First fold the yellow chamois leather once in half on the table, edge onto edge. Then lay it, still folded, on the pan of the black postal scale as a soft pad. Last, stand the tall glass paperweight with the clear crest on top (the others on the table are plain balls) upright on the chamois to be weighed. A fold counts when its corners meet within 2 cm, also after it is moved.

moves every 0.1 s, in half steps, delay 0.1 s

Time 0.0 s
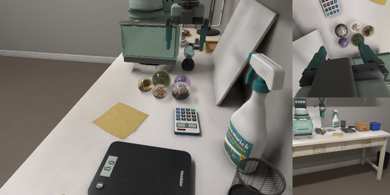C533 R529556411500600500402500521094e541434461

hold
R487500501500488500500
R462502502500470500500
R444506501500456500500
R436510498500446500491
R430518492500442500500
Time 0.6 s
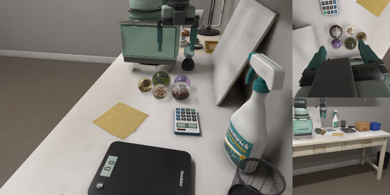C533 R520557411500600500400500496087e535432458

R427528484500444500481
R422540475500446500500
R421550467500448500477e449532417
R424560459499450502500e444542413
R429564457499452502479e434546416
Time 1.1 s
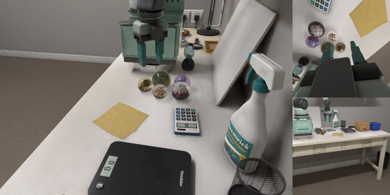C533 R499568405500600500415500447048e520436440

R435568457500454500500e428552422
R441572459500456500500e427558428
R456568470500468500500e439554442
R471564480e454550454
R487542490e472532472
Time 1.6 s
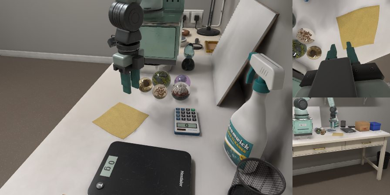C533 R484587395500600501440501420031e502450420

R496518499498500499500e488512491
R500502500e498500499
Re499498502
hold
hold
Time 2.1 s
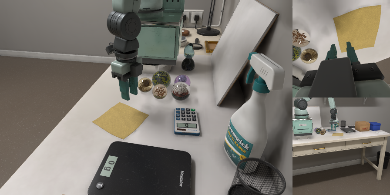C533 R483591394500600500440500420031e498455416

R502516501
R508542501
R510554502500498500500
R506550502
R502542501
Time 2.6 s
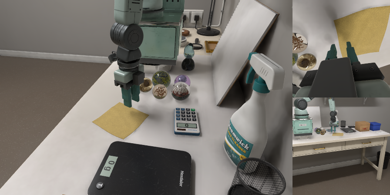C533 R484599395500600500441501419031e495460412

R500530500
R500516500
hold
hold
R500502500500500500475
hold
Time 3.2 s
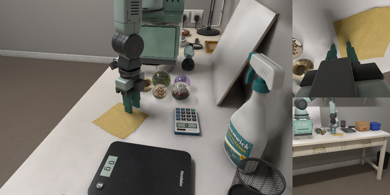C533 R485605395500600500441500419031e491466409

hold
R502502501
hold
hold
R500482496509500495500
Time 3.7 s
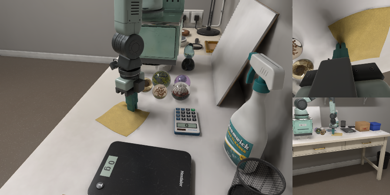C533 R484605395500600500441500419003e492466409

R497462492515500489500
R493454486519500486500
R490456483521500485500
R487456480524500484500
R485460477527500481500e496520488
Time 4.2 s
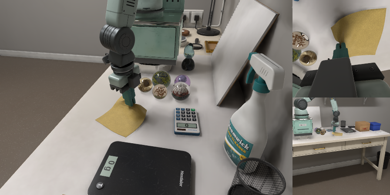C533 R483596392510599513442516420003e498463410

R484470474530500479500
R482480474530500479500
R481492473527500481500
R481500471527500481500
R483506472528500479500
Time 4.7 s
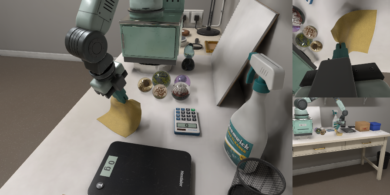C533 R478589385527589538448547429003e492474405

R484512474525500480500
R487518480521500485500
R488524480515500489500
R490532483513502490500
R491538486512502492500
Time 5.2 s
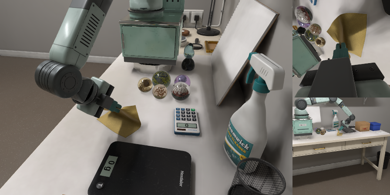C533 R474592378540573556457568441003e480497400

R491538486512500492500
R493534486510500491500
R497520492
R499506497
hold
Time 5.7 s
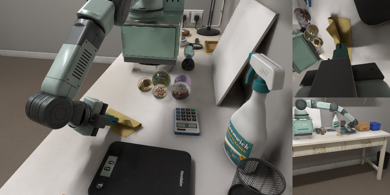C533 R472601375545564562462577448003e473520401

R500500500500500500500
hold
hold
R496500494497504503500
R491500486494510504500
R489500485494510504500
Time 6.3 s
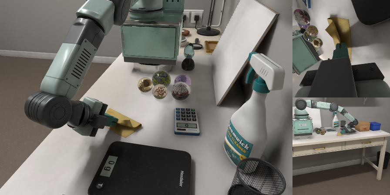C533 R471601374546566560460575448003e473519401

R494500489497508503517
R496500494
R499500497499502502500
hold
R499496497500500500504
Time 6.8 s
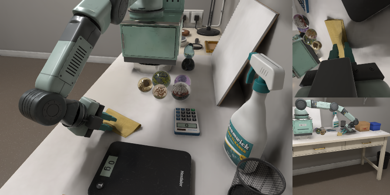C533 R470601372547568556455573448020e471518402

R492484493
R486470486497500501504
R490474487487500510500
R498486495477500521506
R502492501468500526500e559376493
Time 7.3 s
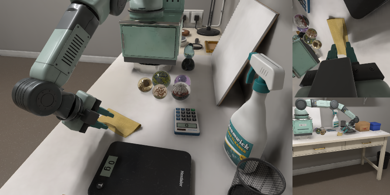C533 R468596369544574551452567444034e472512401

R503492503466500527505
R505492509465500529500
R508492512464500531505
R508492512467500530500
R509492510469500529500
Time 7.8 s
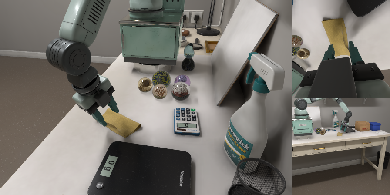C533 R469594371520595523438531428044e487481403

R507492509473500524500
R504494506481500516500
R501498503490500509500
R500500500497500503503
hold
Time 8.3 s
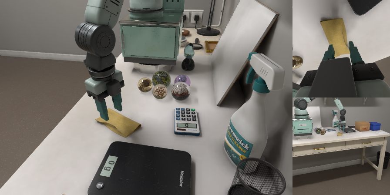C533 R471593373505600505435507424044e496468408

R500500500
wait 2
R499524497500496500500
R499546497500492500500
R499548497500494500500
R500540496500496500500e500534485
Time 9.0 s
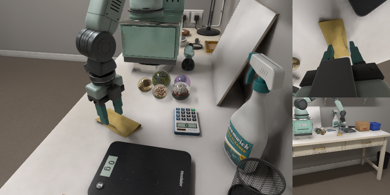C533 R470598372505600505437507423047e495471406

R498530499
R500522500
hold
R500504500500500500503
R500504500500500500460
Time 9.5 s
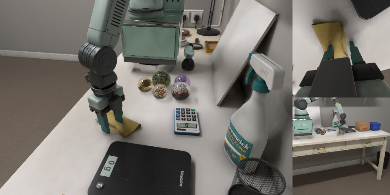C533 R470604372504600505439507421047e494477404

hold
hold
hold
hold
hold
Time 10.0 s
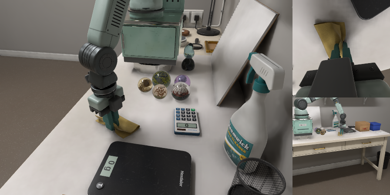C533 R470605372504600505439507421007e494477404

hold
R500504500500500500497
hold
hold
hold
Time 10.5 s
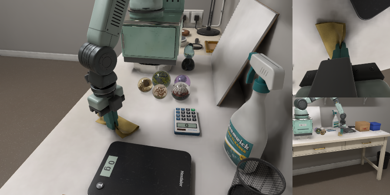C533 R470604372504600505439507421005e494477404

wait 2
R501506503500500500507
hold
R502490505
R506462511
R513440510
R522428500
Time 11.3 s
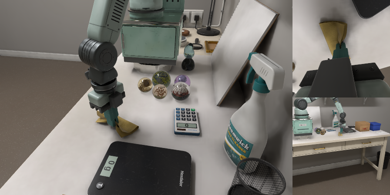C533 R471601373504600505439507421004e495473405

R529434486504512495500
R537452467506530485500
R544472449509544478500
R547488435510548476500e497536481
R550496427507548477500e496546477
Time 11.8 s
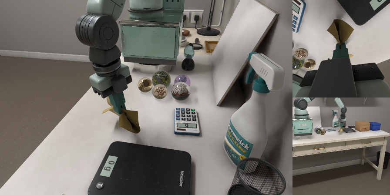C533 R480586366515599507425516436004e498467408

R552498422507548477500
R551498419508548475500
R549496420508548475500
R551496419508550475500
R551498419507548477500
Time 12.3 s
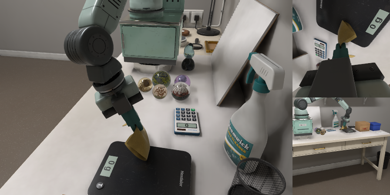C533 R494585345539592503411538476004e496480402

R545500425507546477500
R537502433507546477500
R523514447505538483500
R506532468501520492500
R491542486499506497500
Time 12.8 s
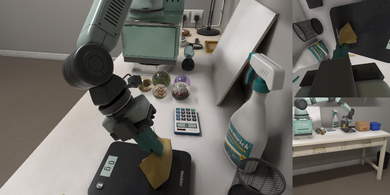C533 R504586326555583489419556516004e492494399

R477542497
R473538504
R472532506
R476520506
hold
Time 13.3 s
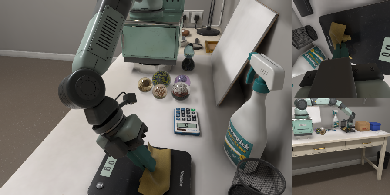C533 R499596325556582488420557518004e487504398

hold
hold
hold
R487496506
R474494511e493490502
R470498512e491496501
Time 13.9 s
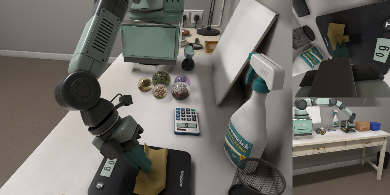C533 R497597326556582487420557518004e486504399

R474506511
R484506507
hold
hold
hold
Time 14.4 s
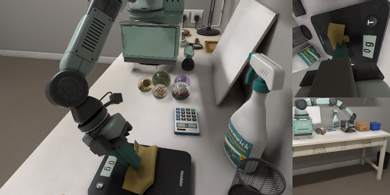C533 R491597328556582487420557518004e484504399

R503476499
R505452498
R515442495
R526448493
R541460488
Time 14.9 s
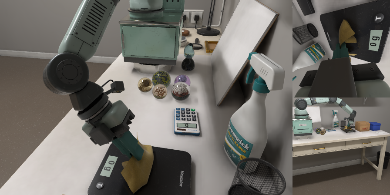C533 R494587327556582487420557518004e485497399

R553470485
R553478485
R545484485
R524492492
R510498497
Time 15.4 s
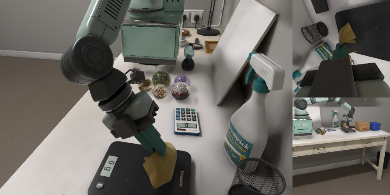C533 R506581324556582488420557518004e492492399

hold
hold
hold
hold
hold
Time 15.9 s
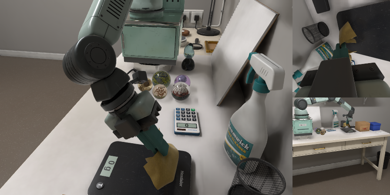C533 R507581324556582487420557518004e493492399

hold
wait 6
R500508489488500502500
R500516478479500505500
R499520476474500505500
R500522478474500507500e504492501
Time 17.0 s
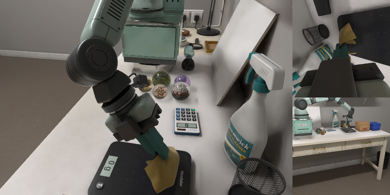C533 R506582321555582481419557513004e493492400

R496522494483502504500e504496501
R492522510
R486522520500500500500
R487522523504498500500
R483522521512500498500
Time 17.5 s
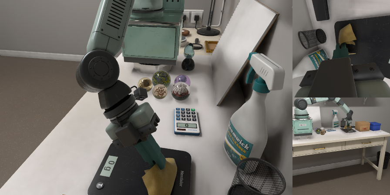C533 R505589321552580471417556507004e492491400

R478524517517500496500
R475524514519500495500
R474520511519500497500
R473520509516500498500
R476520508512500496500
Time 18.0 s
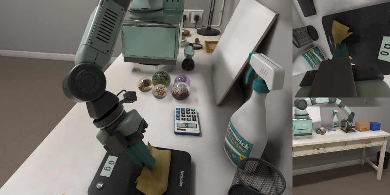C533 R499595326555582483419557515004e488499399

R483512504
R496502500
hold
hold
R500500500500500500517
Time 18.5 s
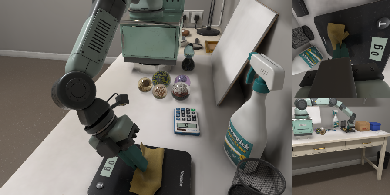C533 R495597327556582487420558518004e485505399

hold
hold
hold
R500496500500500500508
R492472503
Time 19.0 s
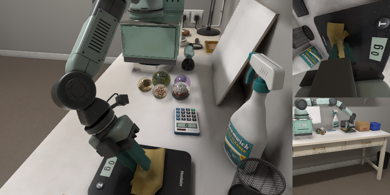C533 R495597327556582487420558518027e485505399

R486448514502502501500
R495438535504510500500
R509442559509520499500
R519450576513528499500e536386529
R526460586515530500500e539396533
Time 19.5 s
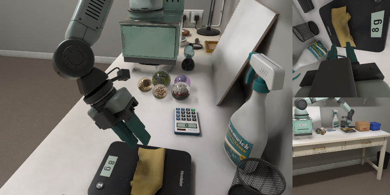C533 R495583336555582485423557529029e487486401

R530462592515530500500e534402539
R530462592513530499500e528410543
R531464590513530499500
R531464590516530498500
R530464592516530498500
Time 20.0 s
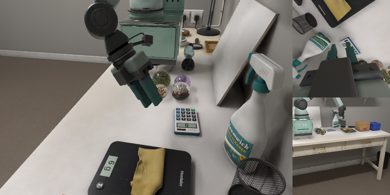C533 R504573361550584480437552557029e496459413

R529464589515530500500
R531464590515532500500
R532468588513530499500e525442562
R536470589513530499500
R541474592517530500506
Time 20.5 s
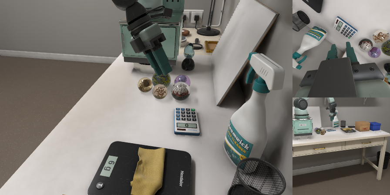C533 R512563386545586476458544579029e502441429

R542480590519526512500
R544484590523520522510
R546490585525516525500
R543494577521516523503
R542496573519516523500
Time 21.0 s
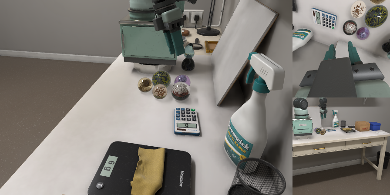C533 R524559410527595486472522593042e511428449

R544496569519516523500
R538496562518514520500
R524498542512508513500e533500530
Re502498505
R503500503502502501504
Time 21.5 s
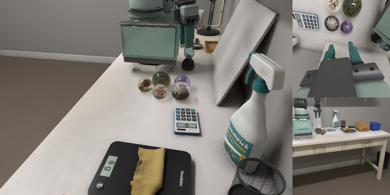C533 R533558424510599497480505598042e524426462

R519498529508506507500e510500513
R536498561517512517500e534502533
R532498556515512517500e533504530
R515500527507508509500e510500508
Re487498490
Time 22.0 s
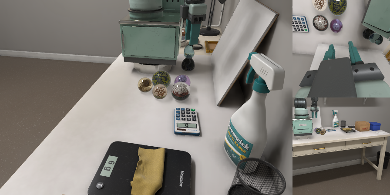C533 R539557434500600506487494599045e529426467

Re480496486
R503500508503502503504e487498490
R521502545512508513500e516504504
R532506571518514520500
R523504552513510516500
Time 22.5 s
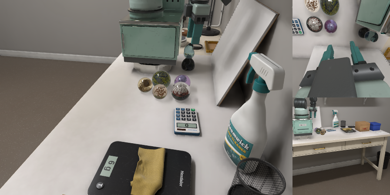C533 R542558441493599512492488599050e527426466

Re500502494
R501500503500502500508
R511506528500508506500e506502500
R523514567502516516500e529508514
R521514562503514514500e527510508
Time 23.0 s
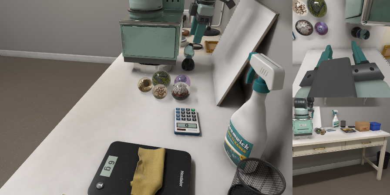C533 R546559449486598516501484599058e531428466

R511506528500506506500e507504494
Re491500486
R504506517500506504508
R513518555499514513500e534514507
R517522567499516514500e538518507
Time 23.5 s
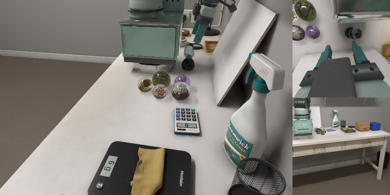C533 R549561459480596518510484598066e535429466

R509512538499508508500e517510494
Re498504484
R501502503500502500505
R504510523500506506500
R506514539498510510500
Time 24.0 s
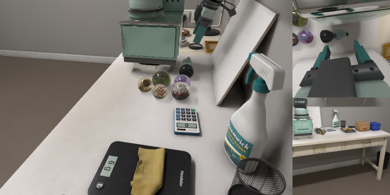C533 R551564467475595519517486597071e539431465

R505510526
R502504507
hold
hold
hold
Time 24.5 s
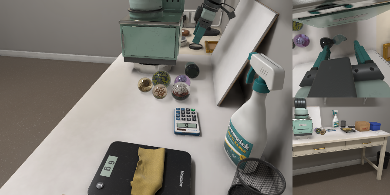C533 R551566471472594519521487597071e543433468

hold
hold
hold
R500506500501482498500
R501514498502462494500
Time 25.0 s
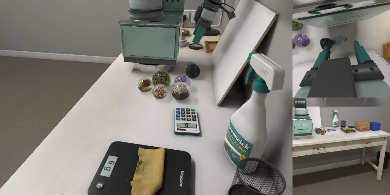C533 R551566471472594518520487597071e543433467

R501518498503450493500
R501520498503446493500e514510497
R501520498503444493500e513510494
R503520499504442491500e515510500
R504522500504442495500e521512506
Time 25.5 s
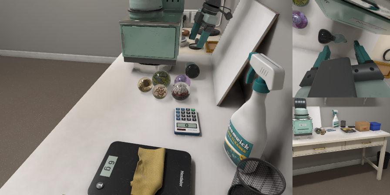C533 R552572471472596507470484594071e547436467

R504522500504442500500
R504522500506442502500
R504522500506442502500
R504522500506442502500
R504522500506444502500
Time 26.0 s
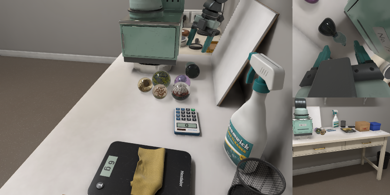C533 R553578471471596496425480563071e555441470

R505522498506444502500
R503524497506448502500
R497540497504466501500
R489558496502484501500
R485562494500494500500
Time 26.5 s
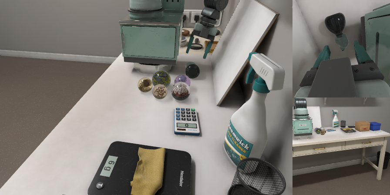C533 R553587470473595489406476525071e564448476

R485560494
R486550492
R488544493500500500497
R493526497
hold
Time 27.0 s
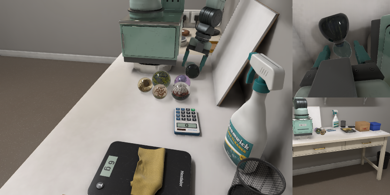C533 R549601468472595488406476523069e577464485

R500500500500500500497
hold
R500500500500502500497
hold
R500500500501500498497
